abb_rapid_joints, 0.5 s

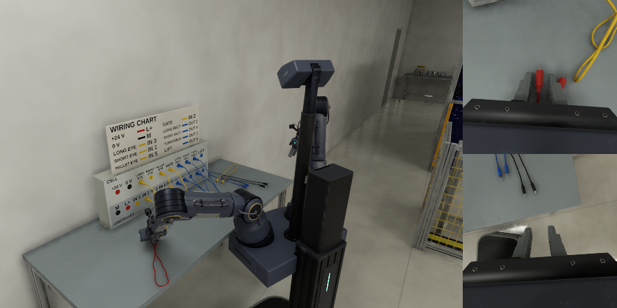R joints -52 18 -96 107 -152 -51 111, 406 -407 255, 37 8 -93, 20 -98 0, 26. L joints 95 49 50 111 4 1 -86, 415 474 20, 70 -9 -71, -13 -99 0, 26. Torso joints 530. Base. Camera -727 824 890, 76 -53 -37, -57 -82 2
T_ROB_R: MoveAbsJ [-51.7,18.1,-96.3,106.8,-152.3,-50.8,110.8], vmax, fine, tool0;
T_ROB_R: g_MoveTo 26.2;
T_ROB_L: MoveAbsJ [94.7,49.3,50.0,111.5,3.8,0.8,-86.4], vmax, fine, tool0;
T_ROB_L: g_MoveTo 25.6;
Set_torso [530.2];
Set_base [0.0,0.0,0.0];

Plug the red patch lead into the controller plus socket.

T_ROB_L: MoveAbsJ [94.6,50.0,49.6,111.2,3.5,0.4,-86.5], vmax, fine, tool0;
T_ROB_L: g_MoveTo 0.0;
Set_base [-0.1,0.0,0.0];
